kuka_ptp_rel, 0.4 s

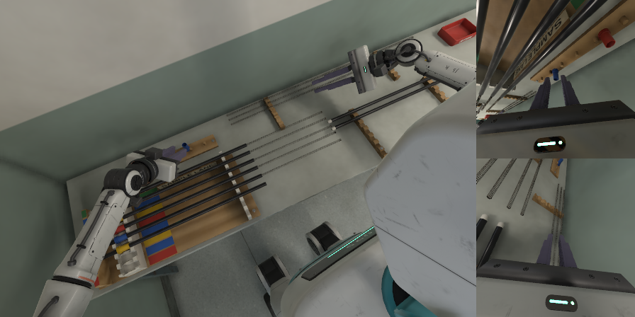R joints 46 70 -55 86 -55 46 -109, 565 -310 73, 48 66 -57, 81 -10 57, 17. L joints 95 54 -110 93 102 -34 -14, 601 202 73, 45 -46 -77, 72 69 0, 28. Torso joints 269. Base. Camera 201 147 775, 37 -13 -92, -50 -86 -8

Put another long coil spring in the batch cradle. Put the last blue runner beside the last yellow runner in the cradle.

R: PTP_REL {A1 -1.51, A2 -1.48, A3 -0.36, A4 -0.73, A5 -0.25, A6 -1.66, A7 -1.29}
L: PTP_REL {A1 0.02, A2 0.03, A3 0.00, A4 0.07, A5 -0.06, A6 0.00, A7 0.06}
